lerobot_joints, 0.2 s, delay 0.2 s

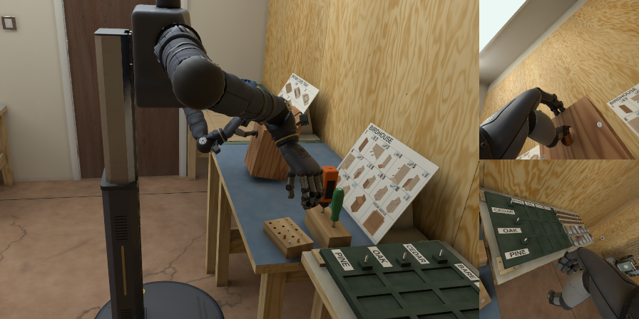R joints 46 92 -73 135 35 -85 108, 348 -446 250, -7 -6 -100, 57 -82 1, 45, tips 15 17 124, 21 77 125, 5 77 125, -12 78 122, -27 80 109. L joints 12 49 -84 100 -101 -95 130, 404 222 207, 99 1 -15, -15 -1 -99, 23, tips 16 -26 124, 26 -64 125, 9 -65 126, -10 -42 56, -22 -42 51. Torso joints 857. Base. Camera -3 -1289 723, 20 90 -39, 98 -20 6
{"right_j1.pos": 45.9, "right_j2.pos": 91.9, "right_j3.pos": -73.3, "right_j4.pos": 135.3, "right_j5.pos": 35.2, "right_j6.pos": -85.2, "right_j7.pos": 108.1, "right_grip.pos": 47, "right_thumb_x.pos": 15.1, "right_thumb_y.pos": 16.7, "right_thumb_z.pos": 124.2, "right_index_x.pos": 21.2, "right_index_y.pos": 76.9, "right_index_z.pos": 125.1, "right_middle_x.pos": 4.5, "right_middle_y.pos": 76.8, "right_middle_z.pos": 124.9, "right_ring_x.pos": -12.3, "right_ring_y.pos": 78.0, "right_ring_z.pos": 121.9, "right_little_x.pos": -27.3, "right_little_y.pos": 80.2, "right_little_z.pos": 109.2, "left_j1.pos": 12.5, "left_j2.pos": 48.9, "left_j3.pos": -84.4, "left_j4.pos": 99.6, "left_j5.pos": -101.0, "left_j6.pos": -95.1, "left_j7.pos": 129.8, "left_grip.pos": 24, "left_thumb_x.pos": 16.1, "left_thumb_y.pos": -26.5, "left_thumb_z.pos": 124.1, "left_index_x.pos": 26.0, "left_index_y.pos": -64.4, "left_index_z.pos": 125.0, "left_middle_x.pos": 8.8, "left_middle_y.pos": -64.6, "left_middle_z.pos": 125.6, "left_ring_x.pos": -10.1, "left_ring_y.pos": -42.5, "left_ring_z.pos": 56.0, "left_little_x.pos": -21.8, "left_little_y.pos": -41.7, "left_little_z.pos": 50.7, "t1.pos": 857.5, "forward.pos": 0.0, "left.pos": 0.0, "turn_left.pos": 0.0}

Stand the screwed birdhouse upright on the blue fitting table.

{"right_j1.pos": 45.9, "right_j2.pos": 91.8, "right_j3.pos": -73.3, "right_j4.pos": 135.2, "right_j5.pos": 35.2, "right_j6.pos": -85.2, "right_j7.pos": 108.1, "right_grip.pos": 48, "right_thumb_x.pos": 15.3, "right_thumb_y.pos": 16.6, "right_thumb_z.pos": 124.2, "right_index_x.pos": 21.0, "right_index_y.pos": 76.6, "right_index_z.pos": 125.1, "right_middle_x.pos": 4.5, "right_middle_y.pos": 76.8, "right_middle_z.pos": 124.9, "right_ring_x.pos": -12.3, "right_ring_y.pos": 77.8, "right_ring_z.pos": 121.9, "right_little_x.pos": -27.1, "right_little_y.pos": 80.2, "right_little_z.pos": 109.2, "left_j1.pos": 9.3, "left_j2.pos": 42.9, "left_j3.pos": -84.5, "left_j4.pos": 87.1, "left_j5.pos": -109.5, "left_j6.pos": -104.4, "left_j7.pos": 134.4, "left_grip.pos": 8, "left_thumb_x.pos": 24.1, "left_thumb_y.pos": -74.5, "left_thumb_z.pos": 98.1, "left_index_x.pos": 20.3, "left_index_y.pos": -40.8, "left_index_z.pos": 115.1, "left_middle_x.pos": 4.8, "left_middle_y.pos": -38.7, "left_middle_z.pos": 111.7, "left_ring_x.pos": -10.2, "left_ring_y.pos": -42.7, "left_ring_z.pos": 55.7, "left_little_x.pos": -21.4, "left_little_y.pos": -41.7, "left_little_z.pos": 50.7, "t1.pos": 857.8, "forward.pos": 0.0, "left.pos": 0.0, "turn_left.pos": 0.0}
